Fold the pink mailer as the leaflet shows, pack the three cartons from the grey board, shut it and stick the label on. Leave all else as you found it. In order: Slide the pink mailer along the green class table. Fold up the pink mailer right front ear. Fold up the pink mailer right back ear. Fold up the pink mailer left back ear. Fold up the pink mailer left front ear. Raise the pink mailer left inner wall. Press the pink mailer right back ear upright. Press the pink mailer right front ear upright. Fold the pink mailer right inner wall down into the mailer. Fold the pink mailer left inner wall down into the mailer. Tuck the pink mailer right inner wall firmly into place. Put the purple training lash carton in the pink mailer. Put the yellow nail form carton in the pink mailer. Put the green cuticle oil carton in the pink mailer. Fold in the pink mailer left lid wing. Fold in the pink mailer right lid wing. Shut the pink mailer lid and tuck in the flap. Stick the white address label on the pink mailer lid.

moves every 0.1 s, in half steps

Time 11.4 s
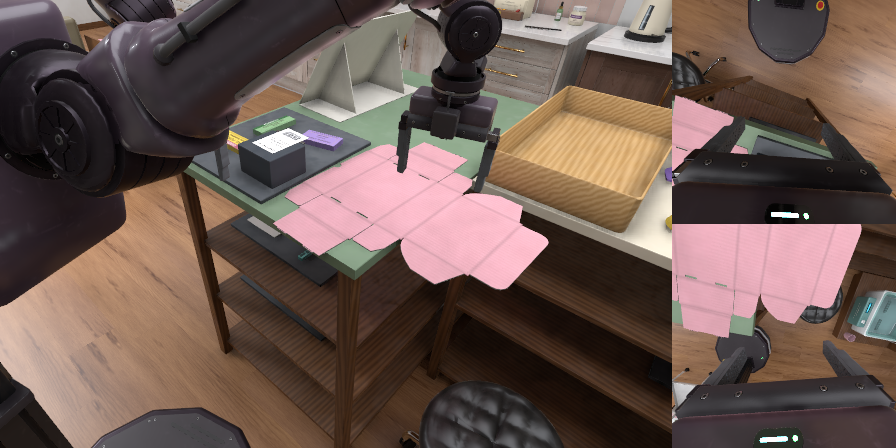C537 R541584391500600500590500456110e515497322 L435604429500600500410500544110e376484430

R496498499 L496498499
R496494499 L496494499
R497482497e501484506 L498484500e504486501
R499466498e501466504 L499468498e506470501
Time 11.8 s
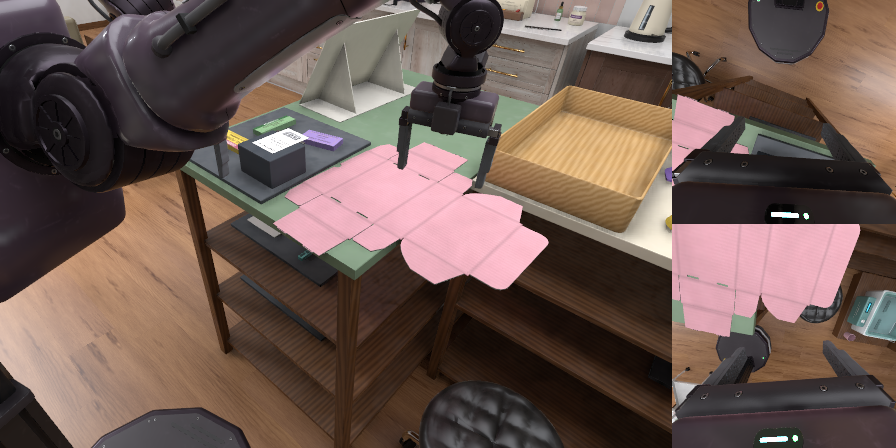C537 R541581391500600500590500456110e515496322 L435601429500600500410500544110e376483430

R496454499e501456506 L497456497e504460501
R496446499e499454506 L497448497e499456498
R496450499e499458506 L496452499e500458500
R496456499e501458506 L496456499e502462500
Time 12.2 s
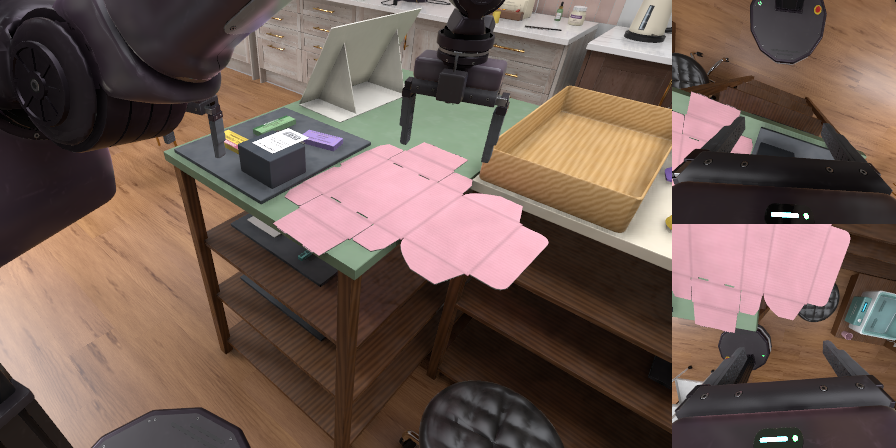C537 R541571391500600500590500456110e514486322 L435591428500600500410500544110e375473430

R496462499e501460506 L498460500e504464501
R499460498e501462506 L498462500e504464501
R499460498e501462504 L498462500e504464501
R496460499e501462506 L496462499e504464501
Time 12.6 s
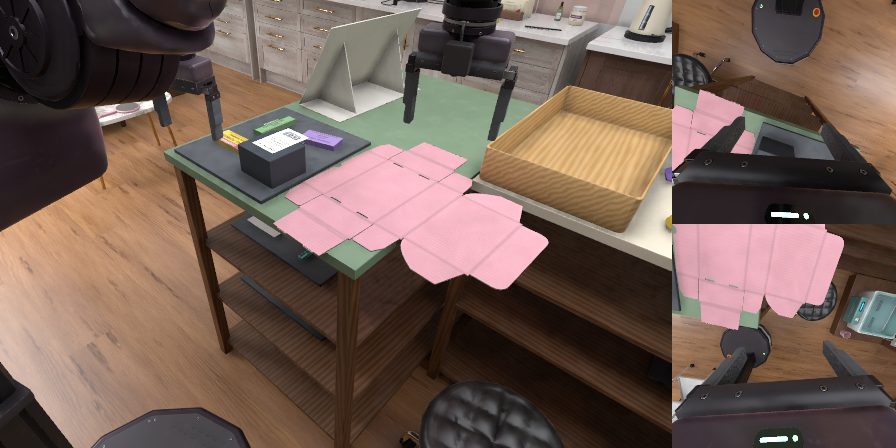C537 R541562391500600500590500456110e514478322 L435582429500600500410500544110e375464430

R496464499e502462507 L496464499e506466501
R496474499e504468507 L496474499e511472505
Le511486505
hold
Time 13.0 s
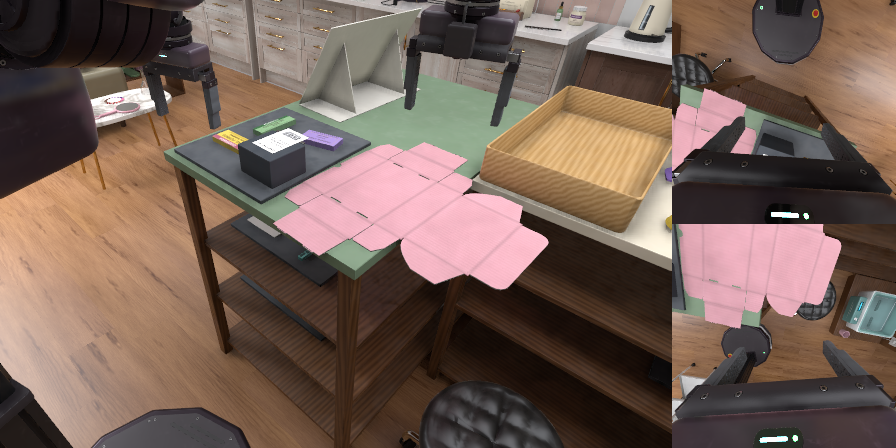C537 R541558391500600500590500456110e515471322 L435578429500600500410500544110e376458430

L498500500
hold
hold
hold
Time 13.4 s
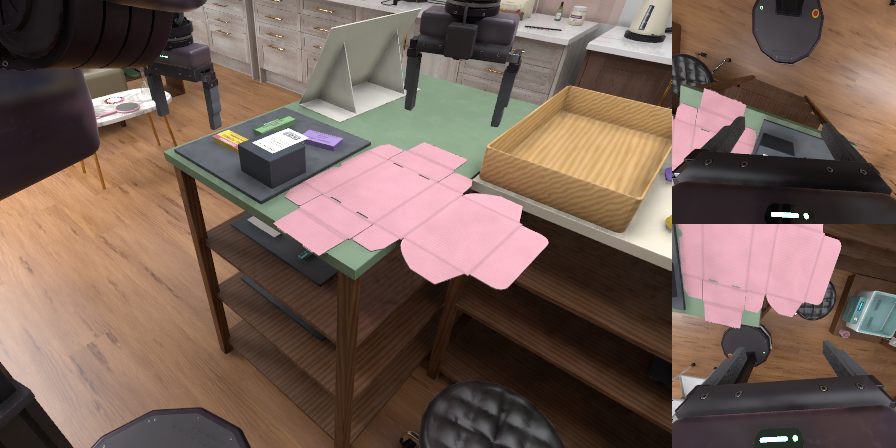C537 R541558391500600500590500456110e515471322 L435578429500600500410500544110e376458430

B501501495
B502504487
B504507478
B505509470
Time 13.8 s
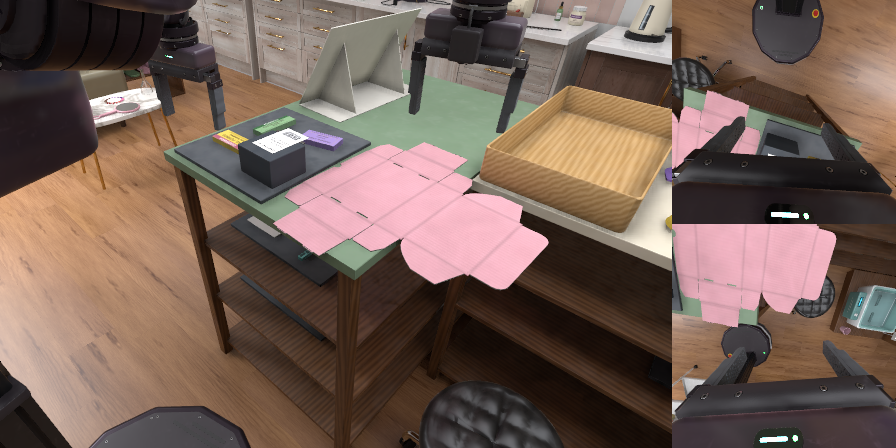C537 R542558385500600500588500452110e513471319 L438578429500600500412500548110e378458433

B506511462
B508513455
B509515448
B510517442
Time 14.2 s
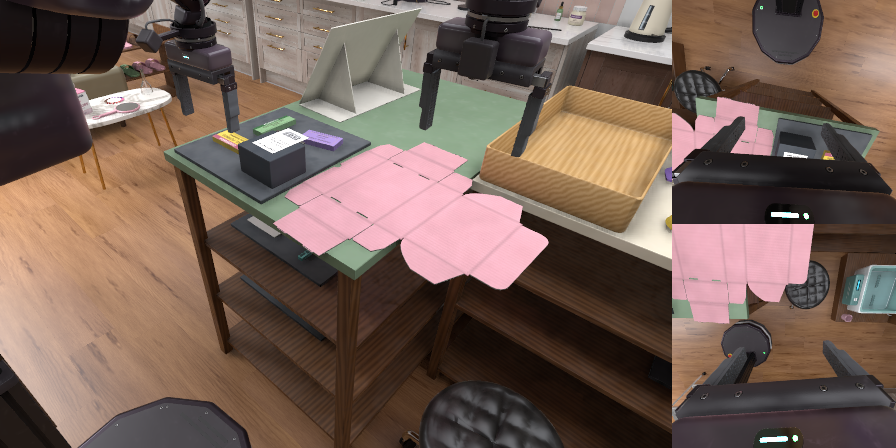C537 R543558369500600500580500439110e505471309 L446578427500600500421500561110e387458440

B511519436
B512520431
B513521427
B514522424
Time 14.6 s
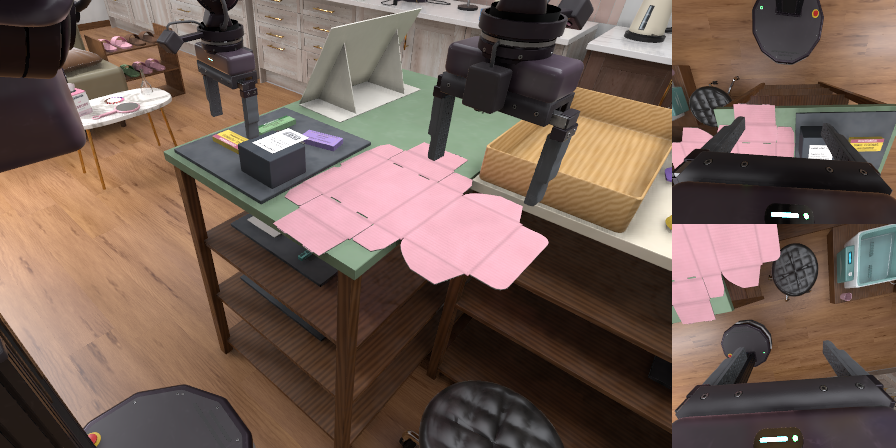C537 R540558346500600500564500424110e490471296 L458578424500600500436500576110e402458448

B515522421
B515523420
B514523420
B514523420
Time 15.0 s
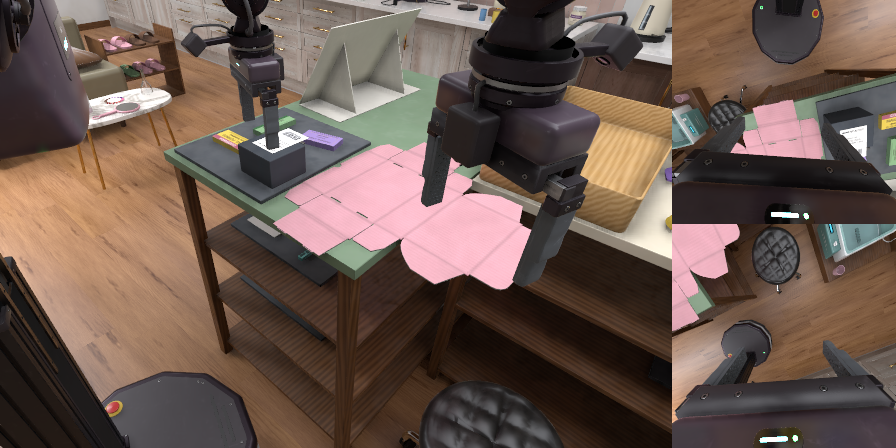C537 R530558321500600500544500410110e470471284 L470578416500600500457500590110e422458454

B514522422
B514522424
B513521427
B512520431
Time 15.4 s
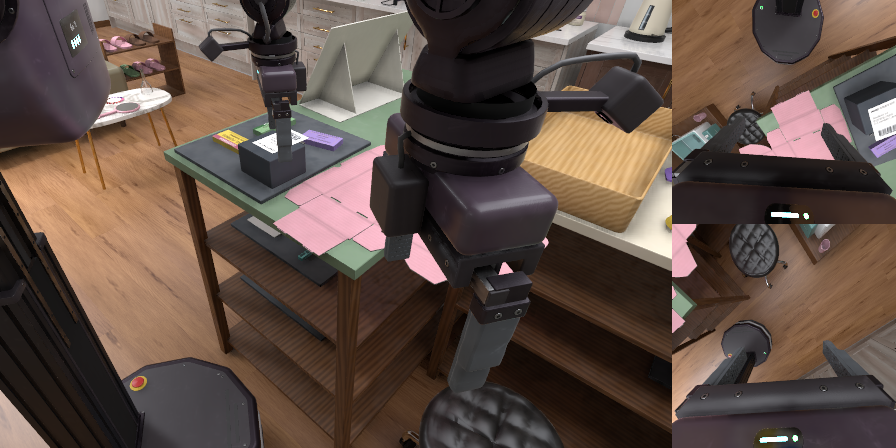C537 R515558300500600500522500402110e448471278 L479578407500600500479500598110e441458454

B511518437
B510516443
B509515448
R496498501 B508513455
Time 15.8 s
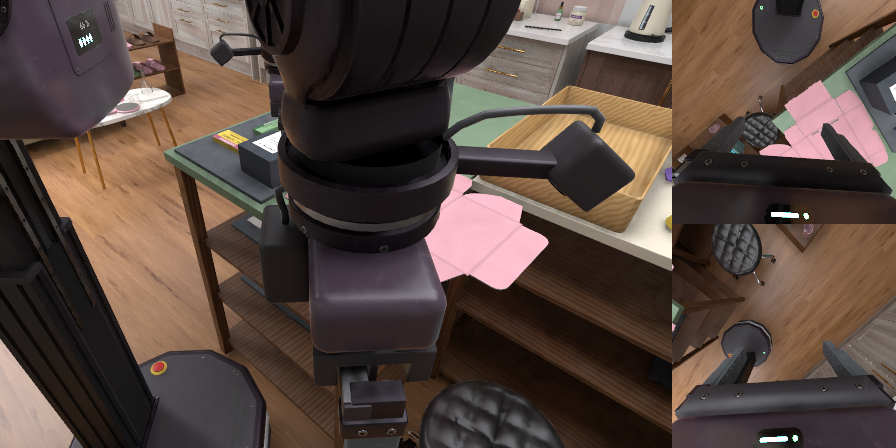C537 R502558287500600500504500400110e431471277 L484578398500600500496500600110e456458452

B507511462
B505509471
B503507479
B502504487
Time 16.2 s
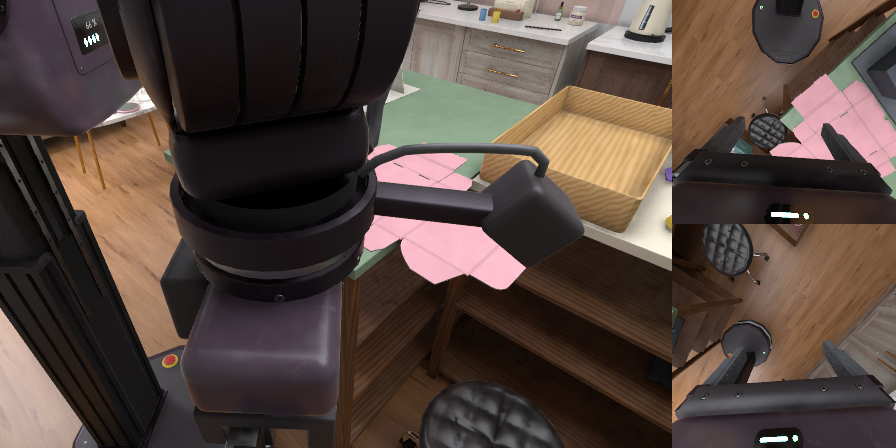C537 R495558282500600500496500400110e422471278 L487578394500600500504500600110e464458449

hold
hold
L501502506500492500460 B500500500
L516516535500452498460
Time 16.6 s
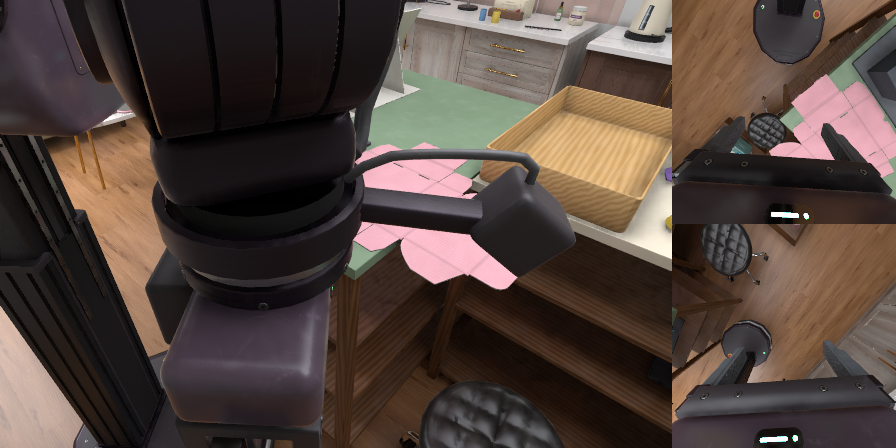C537 R494558281500600500496500400110e421471278 L487579395500600500497500600110e465458449

L534530564499408496460
L541538576499388496500e549562578
L540538580500386498460e557590596
L541538578500386498472e542588591
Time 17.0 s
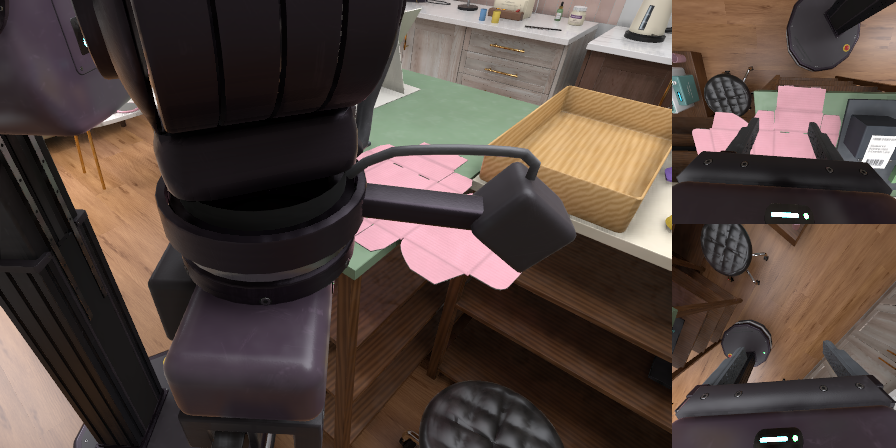C537 R494558282500600500496500400110e421471278 L496587411501600501423500564070e474471466

L539538575501386496500e525582576
L537538575501388494500e511568566
L537538575499388494500e501552556
L539538575498386493500
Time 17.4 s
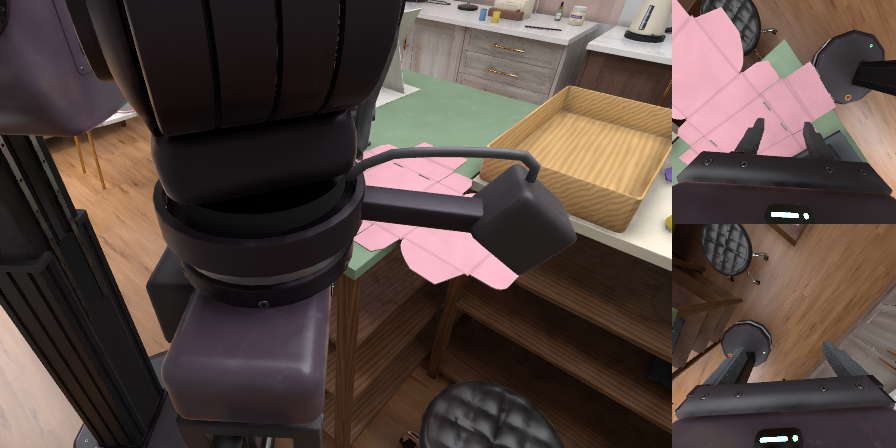C537 R494558281500600500496500400110e420472278 L505596428503600503402503482055e476486482

L539538575498386491500
L541538576498386493500e492560548
L542536574498386493500e491560543
L539538575498386493500e489548534
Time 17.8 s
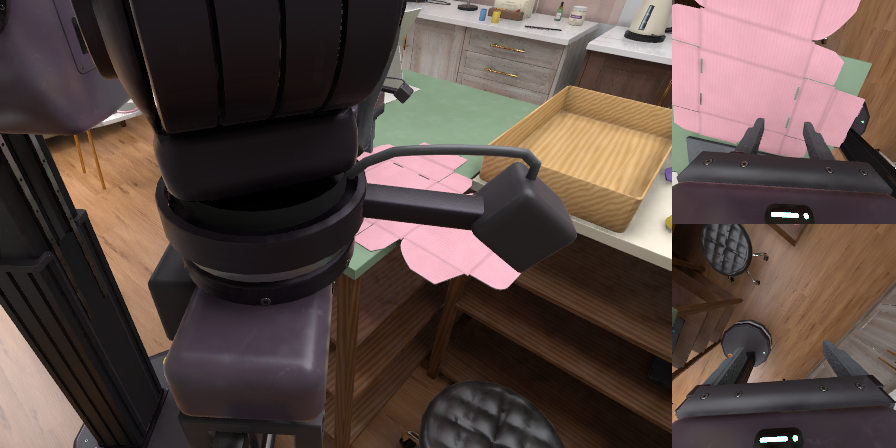C537 R494558282500600500496500400110e421471278 L515605445504600505453506412055e474498493

L537538575496388491500e486542532
L537536575494388490500e488536524
L539536575494388490500e492538517
L540538574496386491500e495542511
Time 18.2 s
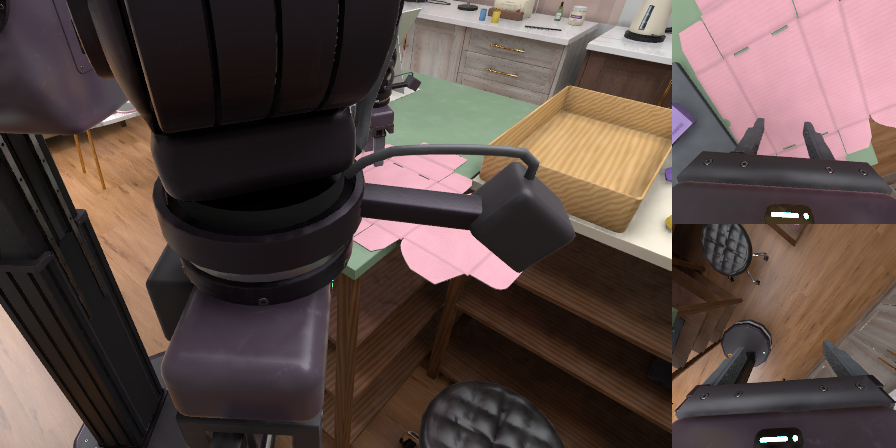C537 R494558282500600500496500400110e420471278 L524613461506600506537503407055e471506500

L537536569496394491500e496540507
L523520543498436493500e500522502
L506504516
L498498501500498498500
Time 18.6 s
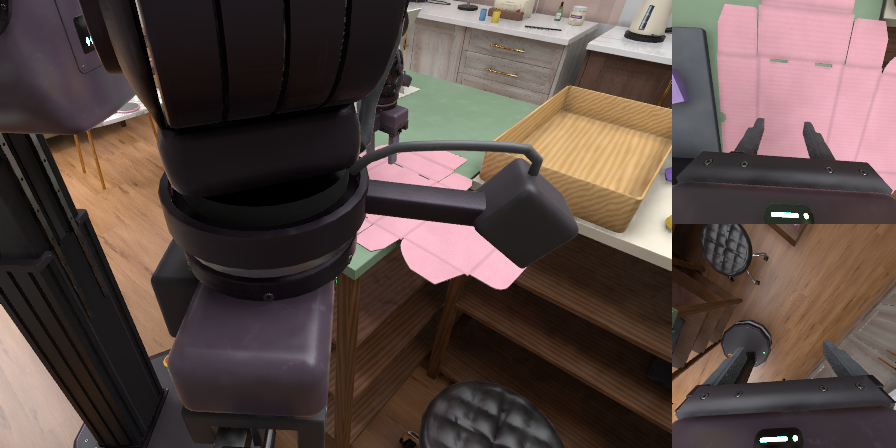C537 R494558282500600500496500400110e420471278 L528618469507599507571500429055e470511501

hold
hold
hold
hold
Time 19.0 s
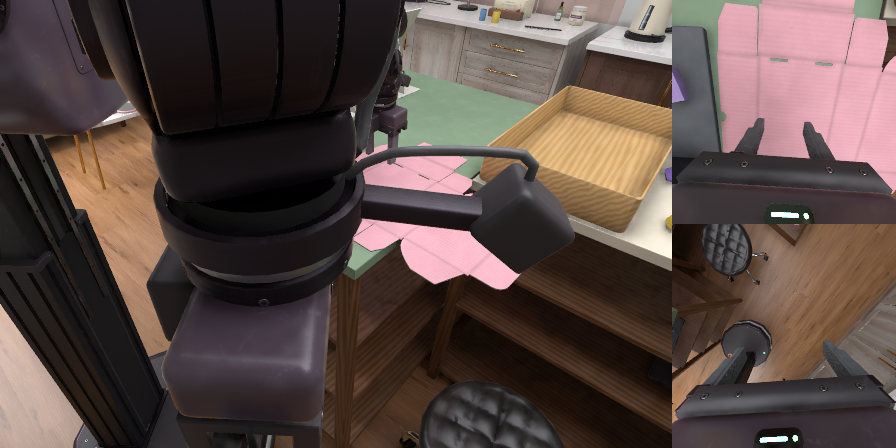C537 R494558282500600500496500400110e421471278 L528618469508599507570500429055e470511501

hold
L498496501
hold
hold
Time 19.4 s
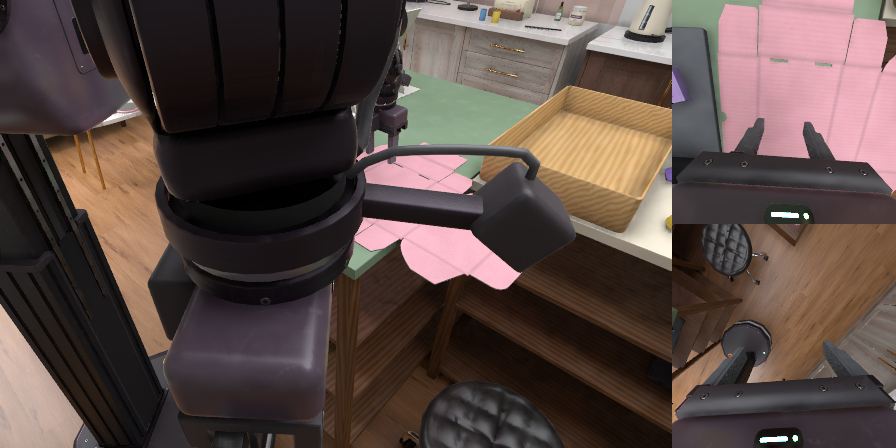C537 R494558282500600500496500400110e421471278 L528617469508599507570500429055e470511501

hold
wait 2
R494502499
R491506494502502499500
R488510489505502497500
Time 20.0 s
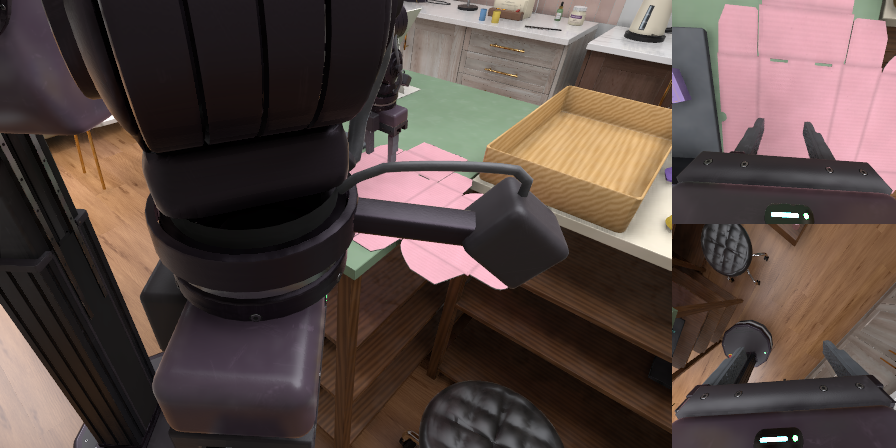C537 R493559281500600501495501400110e420472277 L528617469508599507570500429055e470511501

R487514486507502496500
R485520486509502496500
R482526487509502496500
R480532489511502497500
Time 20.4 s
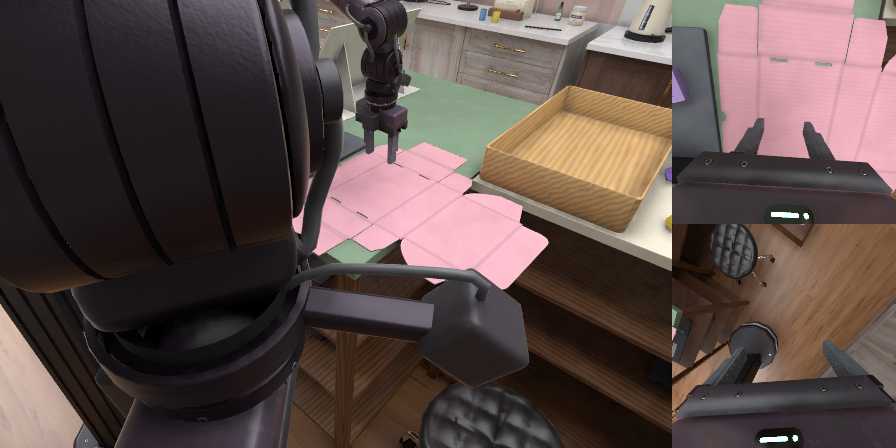C537 R490565278503600509494509401110e415478273 L528617469508599507570500429055e470511501

R479538493513502497500
R482546500514502495500
R484552508516500494500e483560477
R485560519518496494500e485570478
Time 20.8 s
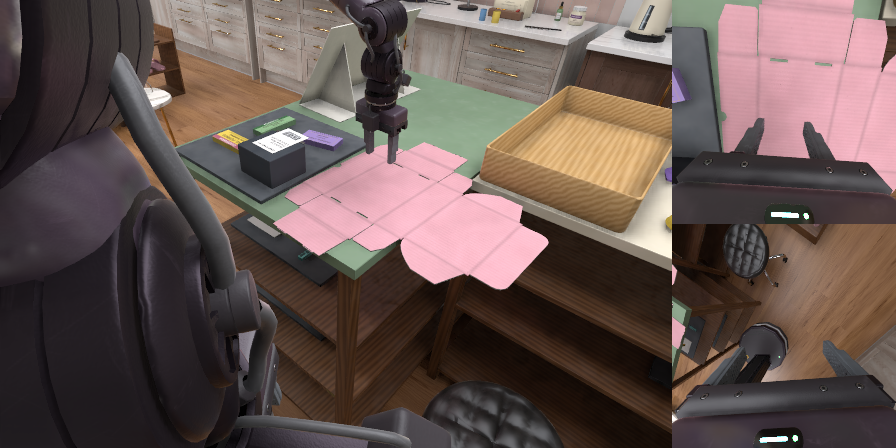C537 R487576278507598521494521402110e410489268 L528617469508599507570500429055e470511501

R486566532520494495500e490570483
R491568547520492495500e497576487 L498500501
R496570565522488493500e501588488
R503572581522484493500e510596492
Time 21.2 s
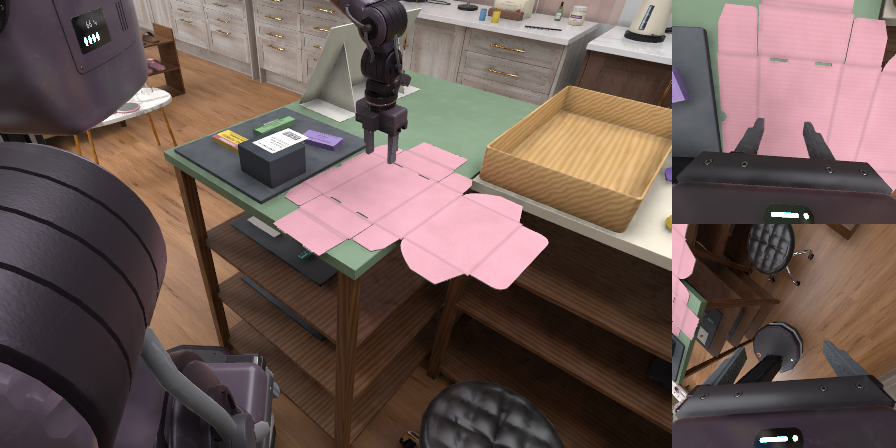C537 R487592289509592538503537407110e408506265 L528617469508599507570500429055e470511501

R510570601523480491500e525600498
R515566617523476491500e531600508
R521554633523470489500e541598516
R522544647522466487500e554592524
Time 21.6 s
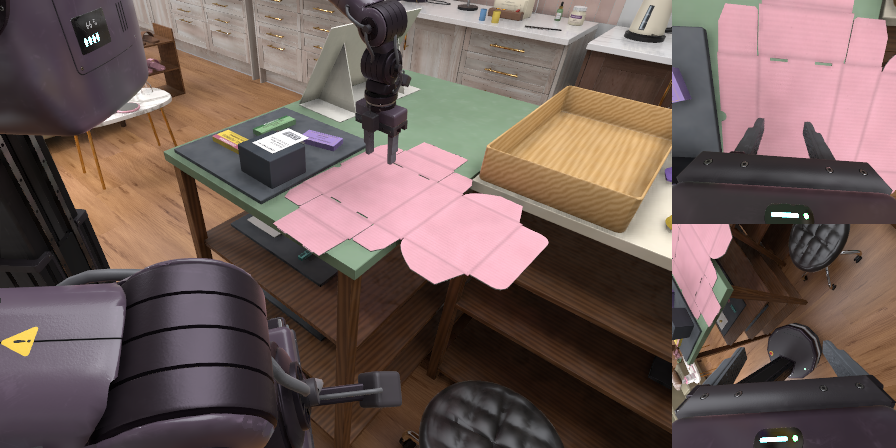C537 R491606316505584555524552418110e414526266 L528617469508599507570500429055e470511501

R520536661520464486500e564586532
R516524669518460484500e574578541
R511512672516456483500e583564549
R505502674513452481500e591552557
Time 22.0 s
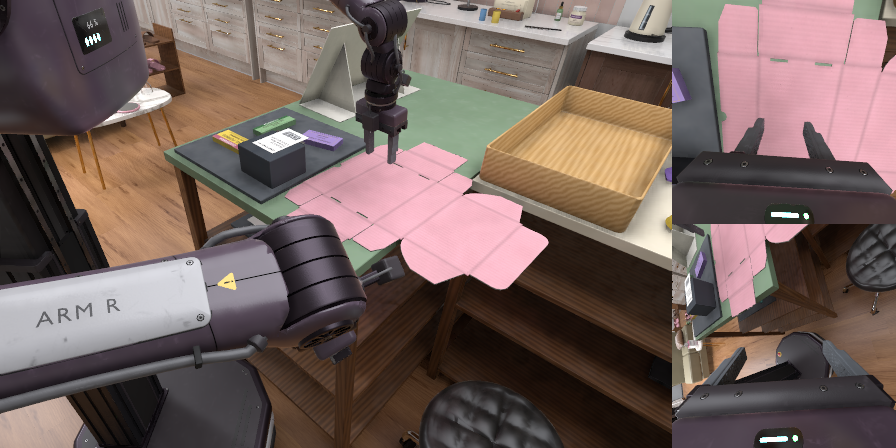C537 R494611354494575566555557439110e430543275 L528617469508599507570500429055e470511501

R497492672510450478500e595540565
R484486665508448477500e596526571
R475484654504446474500e595512575
R467482642501444471500e592498578
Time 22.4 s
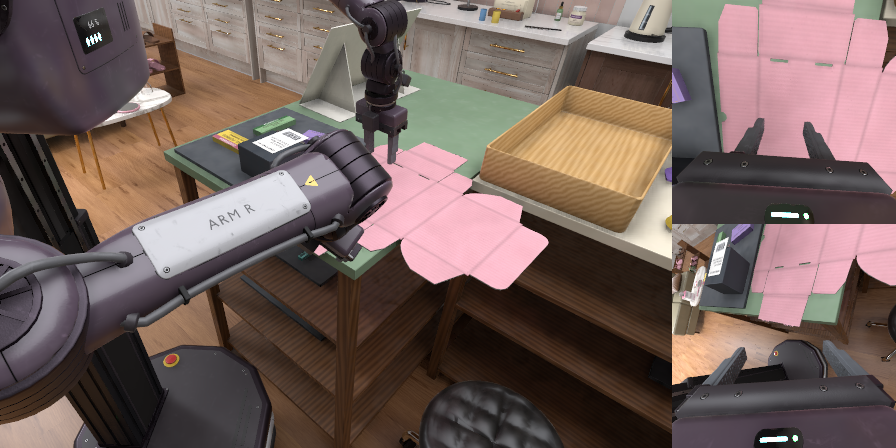C537 R491608390481575564584546471110e450549290 L528618469508599507570500429055e470511501

R460482628499444471500e589488583
R456486613497446470500e580478585
R452492595493446469500e572468586
R452498579491448469500e565460586
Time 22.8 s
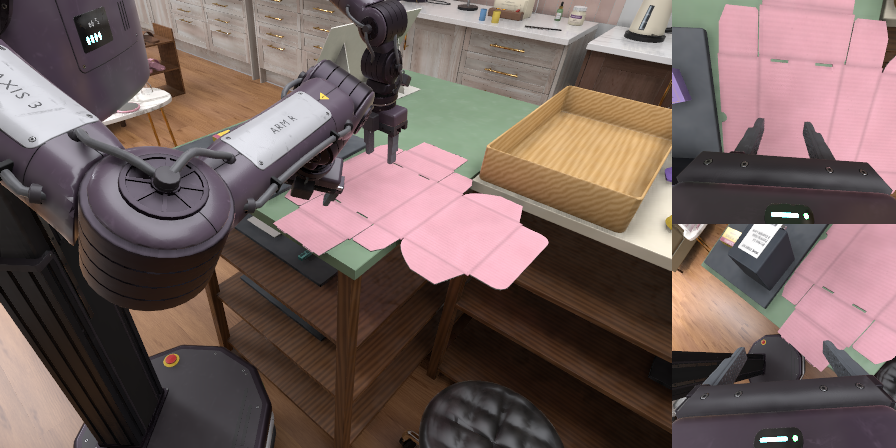C537 R481606414474582551596525509110e468545309 L528618469508599507570500429055e470511501

R456502563489450469500e556456584
R459506548487450468500e546454581
R465510533487454470500e538450579
R472514522486456472500e529450573
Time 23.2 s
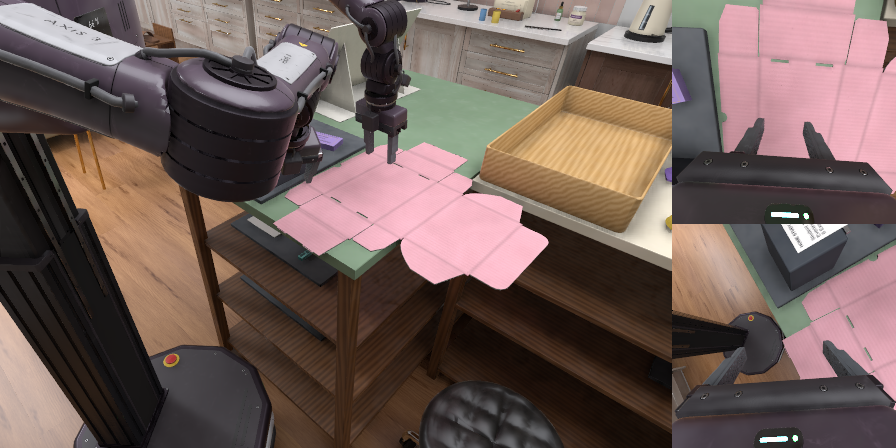C537 R473609424479592533590505543110e478534327 L528618469508599507570500429055e470511501

R480514514486460472500e522452569
R486514505486464472500e515456565
R490514500486466474500e510458562
R495514497485470478500e505462555
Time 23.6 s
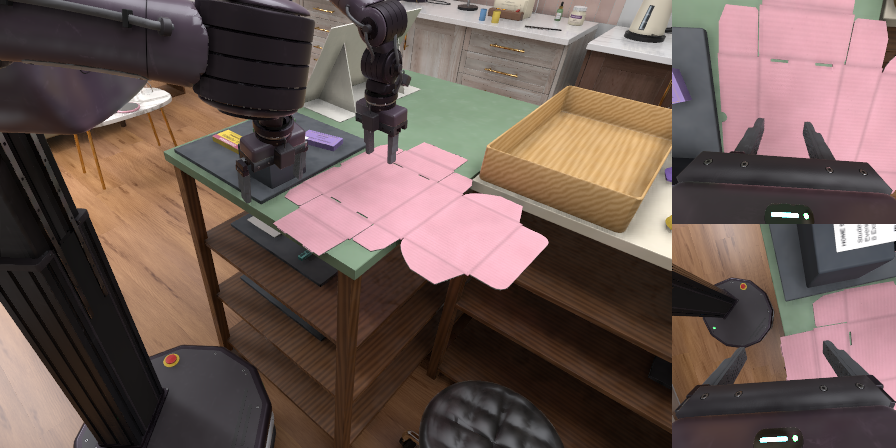C537 R470612426491598518574494567110e482524341 L528617469508599507570500429055e470511501

R500512492486474480500e502464550
R502510490488478483500e500468541
R504508491491480485500e498480533
R504504493493484488500e498482526
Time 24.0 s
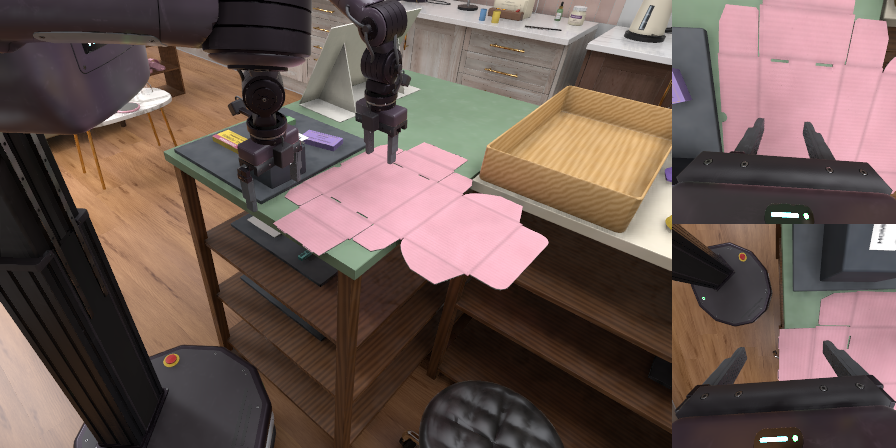C537 R472615424501600509561492579110e482518350 L528617469508599507570500429055e470511501

R504502493494490490500
R501502494496494493500
hold
hold
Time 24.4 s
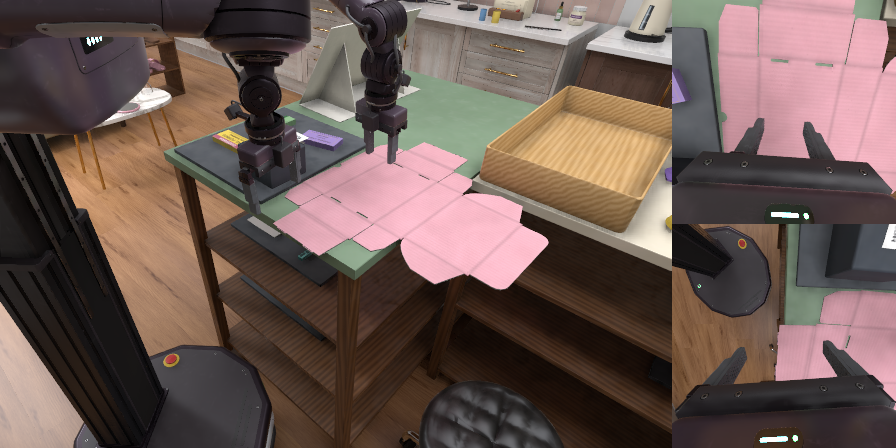C537 R472615424505600507557492581110e482516353 L528618469508599507570500429055e470511501

hold
hold
hold
R495498497
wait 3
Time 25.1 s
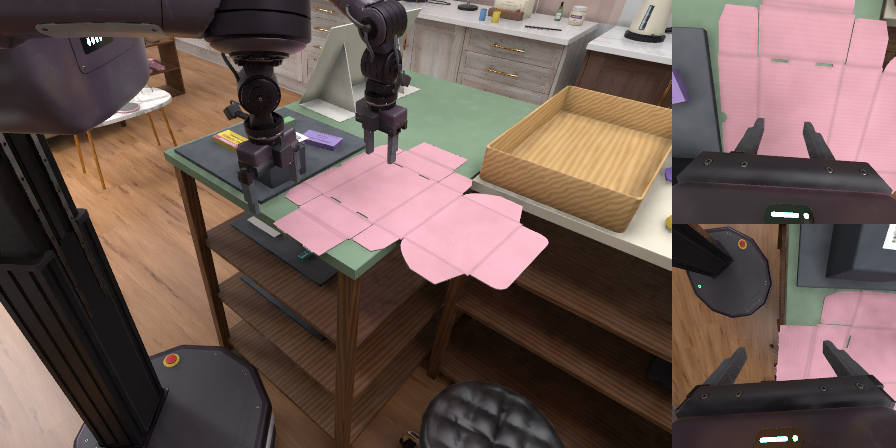C537 R472615424505600507557492581110e482516353 L528618469508599507570500429055e470511501

R496498499500498500460 L496534499500498500500
R496498499500498500460 L496568501
R499498498500500500460 L496568501
L496550499
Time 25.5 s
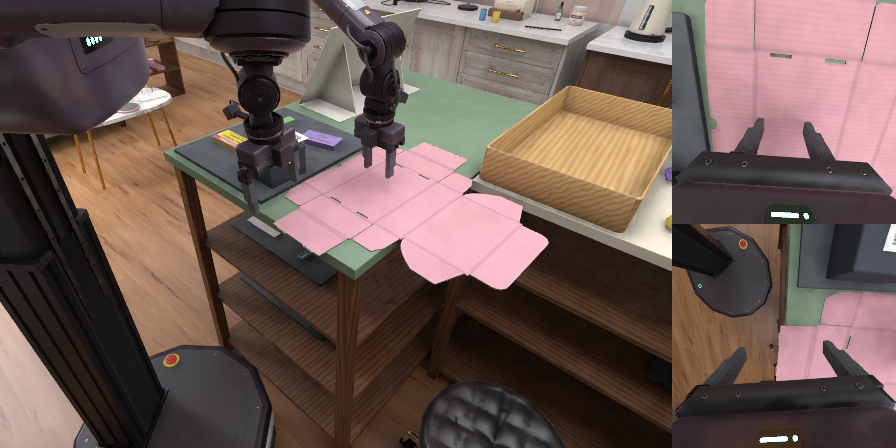C537 R472615424505600507557492582110e482515353 L528629470507599507571500430055e472517499

L496530499
R496498499500500500460 L497518497
R496498499500500500460 L497512497
R499500498500500498470 L495512495
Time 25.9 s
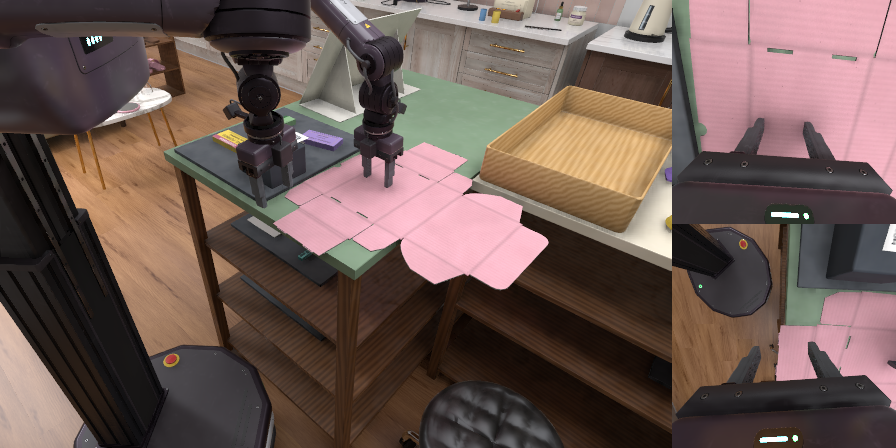C537 R472615424505600507557492582060e482515353 L528634469508599507571500430055e472520498

L486512480500496500500
L475512461500490502500e510506484
L467512451498488501500
L463512448500488502500
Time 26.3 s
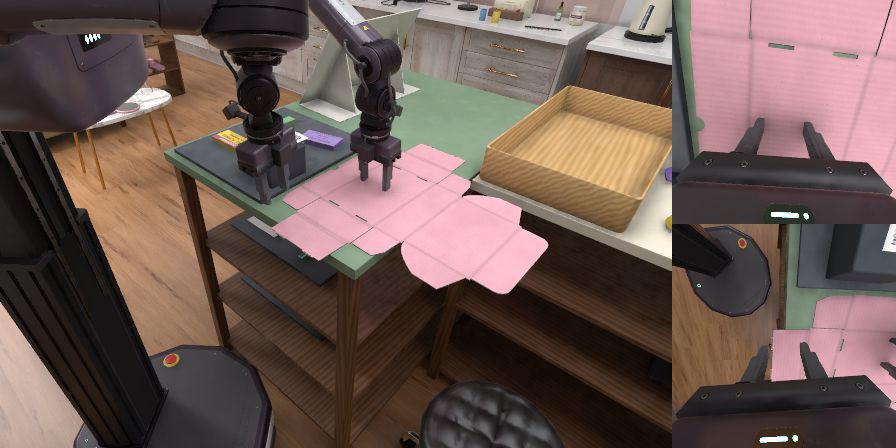C537 R472615424505600507557491582045e482515353 L525634464507599508574500433055e473520496

L504498501500498498500
hold
L502498500500500500500
L496498499
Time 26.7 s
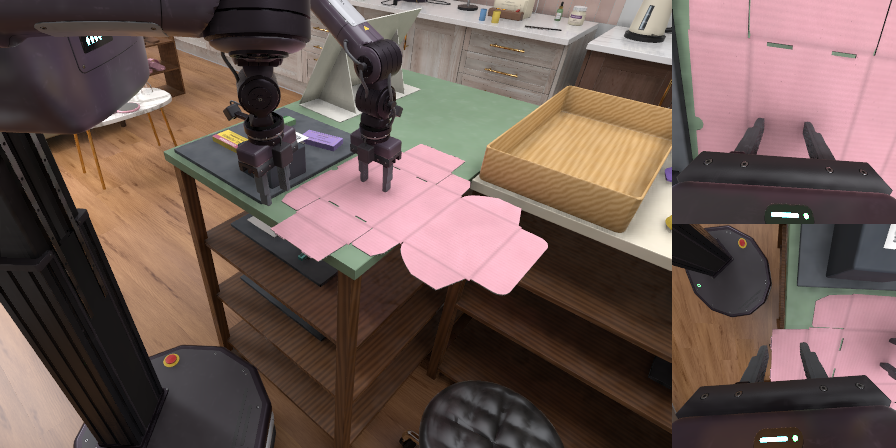C537 R472615424505600507557491582045e482515353 L526634464507599508574500433055e473520496

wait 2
L496500499
hold
L499502498
hold
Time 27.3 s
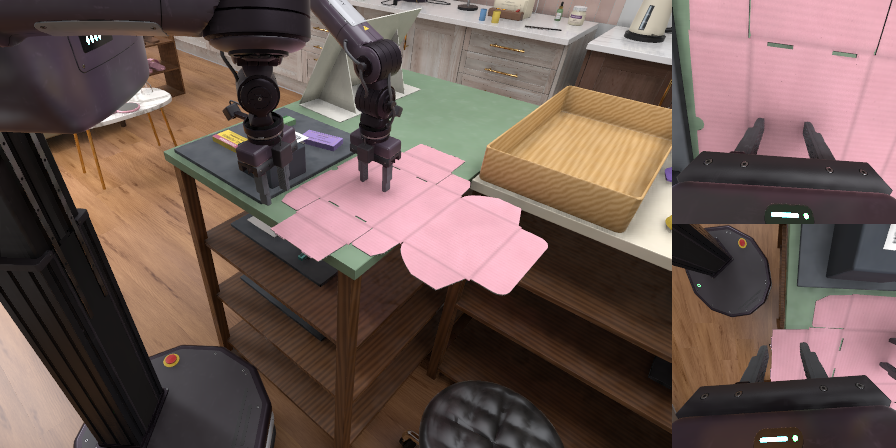C537 R472615424505600507557491582045e482515353 L525634465507599508574500433055e473520496

L497502497
L495502495500498500500
L494502492
L492502490500498500500
